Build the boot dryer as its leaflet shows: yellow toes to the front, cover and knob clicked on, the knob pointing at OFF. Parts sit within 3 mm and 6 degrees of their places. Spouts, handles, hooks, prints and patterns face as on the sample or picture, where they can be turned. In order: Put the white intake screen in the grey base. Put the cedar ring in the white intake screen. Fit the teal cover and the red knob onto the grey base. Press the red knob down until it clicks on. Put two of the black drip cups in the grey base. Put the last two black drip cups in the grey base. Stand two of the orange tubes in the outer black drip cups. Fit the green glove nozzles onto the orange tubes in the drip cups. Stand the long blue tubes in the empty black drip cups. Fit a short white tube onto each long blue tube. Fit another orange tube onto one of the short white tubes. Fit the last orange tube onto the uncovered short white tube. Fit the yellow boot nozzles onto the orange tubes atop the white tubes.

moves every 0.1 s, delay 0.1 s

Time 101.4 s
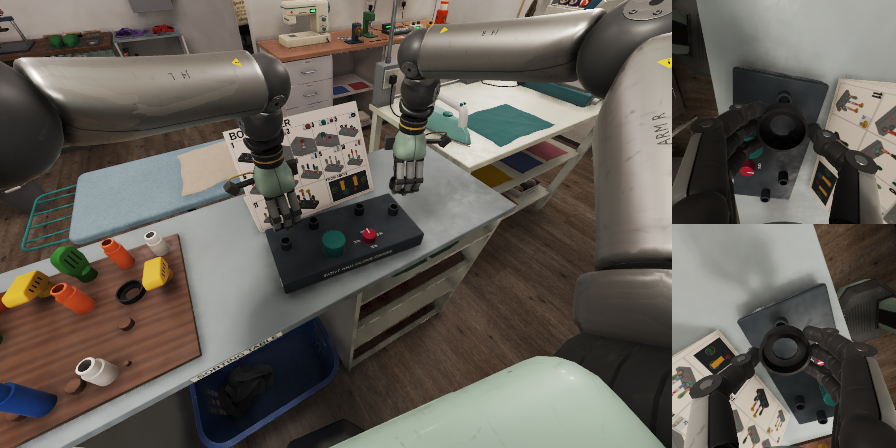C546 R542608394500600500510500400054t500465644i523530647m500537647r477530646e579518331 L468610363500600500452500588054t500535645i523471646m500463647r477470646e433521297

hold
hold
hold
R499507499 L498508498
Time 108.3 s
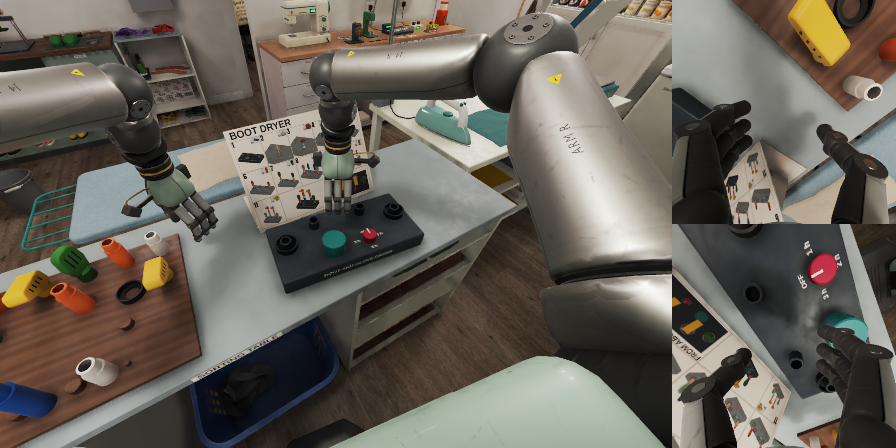C546 R500615386500600500499500400076t500452645i523546647m500546647r477546646e555524337 L414614359500600500410500543077t500548644i523455646m500454646r477454646e401523287

R502499499
hold
hold
hold
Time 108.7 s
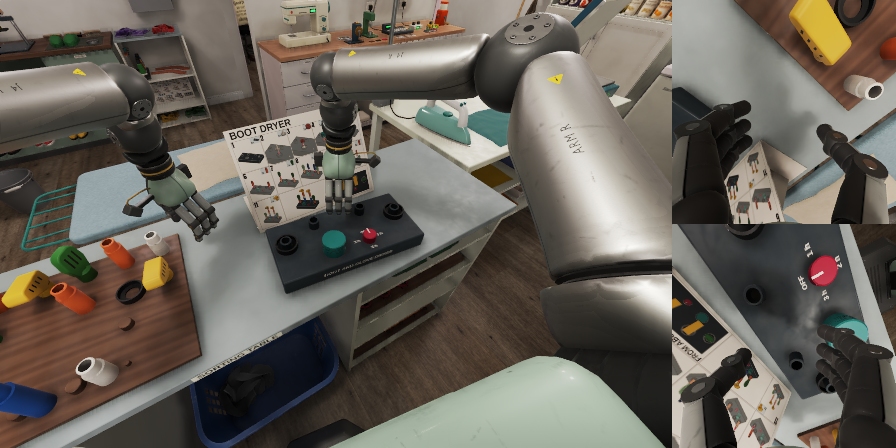C546 R501615386500600500499500400076t500452645i523546647m500546647r477546646e555524337 L415613360500600500410500543077t500548644i523455646m500454646r477454646e401523287

B500502503
B501508513
L500500498 B501516527
B501525541
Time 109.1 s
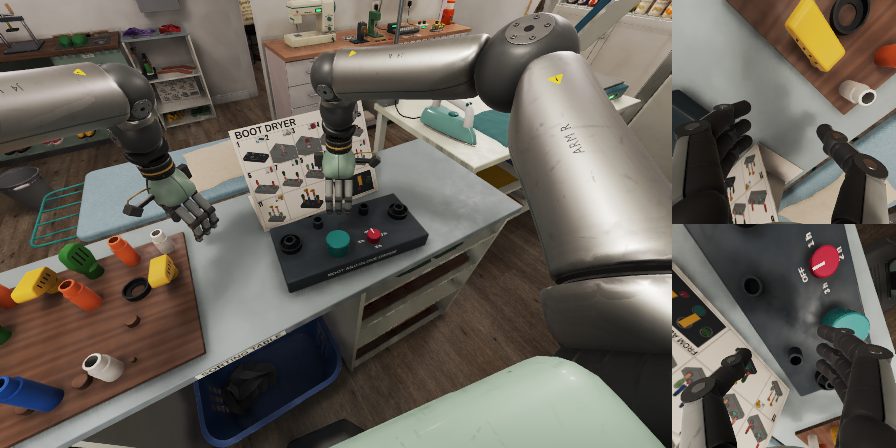C546 R500615386500600500499500400076t500452645i523546647m500546647r477546646e553524337 L414613359500600500410500543077t500548644i523455646m500454646r477454646e399523286

B501533554
B502538563
R499498497501501500500 L498499497500500500500 B502542570
B501544573
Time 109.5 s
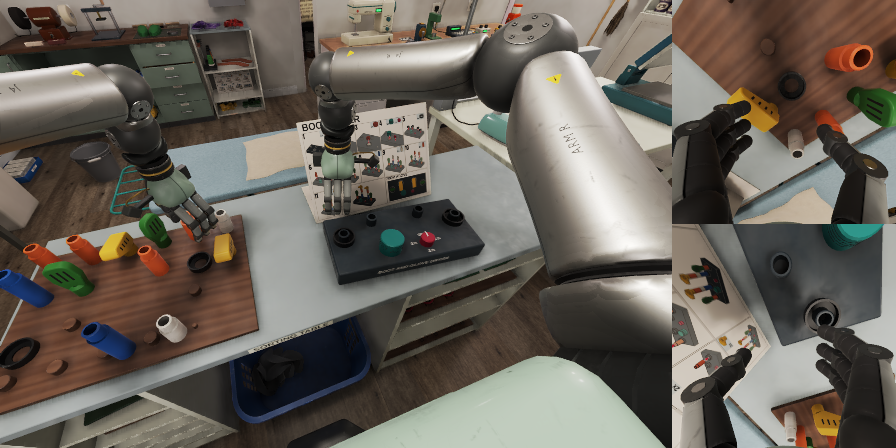C546 R500615386500600500498500400076t500452645i523546647m500546647r477546646e555524337 L414614359500600500410500543077t500548644i523455646m500454646r477454646e401523286

R502499498500500500500 L502498498 B500543572
B501541570
B501538564
B501533555
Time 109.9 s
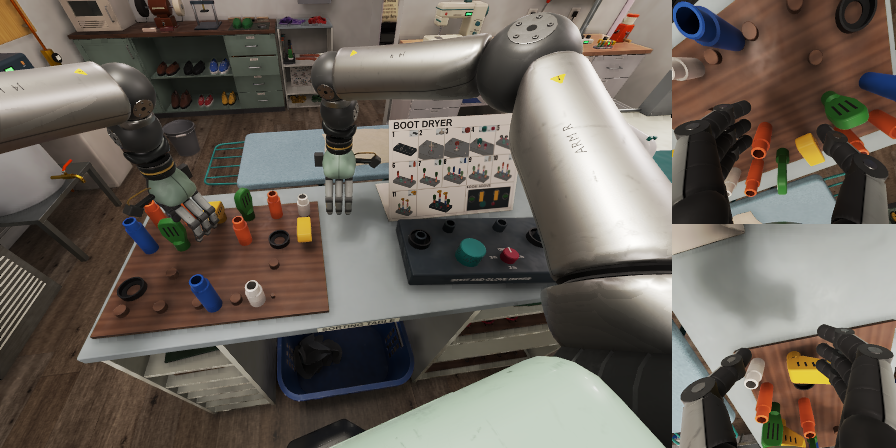C546 R501615386500600500498500400076t500452645i523546647m500546647r477546646e556524338 L415613359500600500410500543077t500548644i523455646m500454646r477454646e402523287

B501525543
B501517531
B501509516
hold
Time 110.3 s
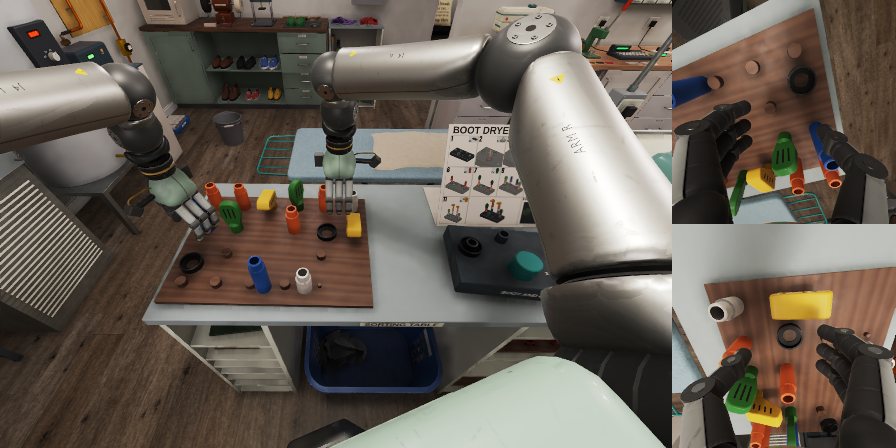C546 R502615386501600500498500400076t500452645i523546647m500546647r477546646e557524338 L416614360501600500410500543077t500548644i523455646m500454646r477454646e403523288

hold
hold
hold
hold
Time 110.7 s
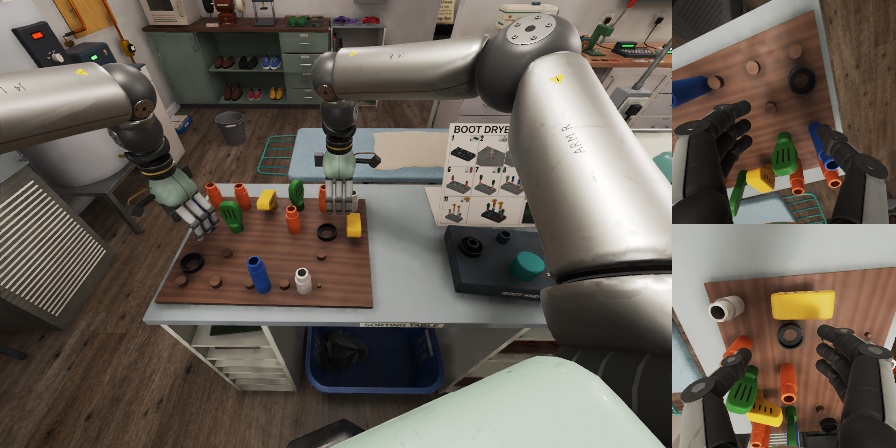C546 R501615386500600500498500400076t500452645i523546647m500546647r477546646e555524337 L415613360500600500410500543077t500548644i523455646m500454646r477454646e401523287

R494503496 L495504497
R491507495 L493509496
R488511494 L489516494
R486513494 L484521492
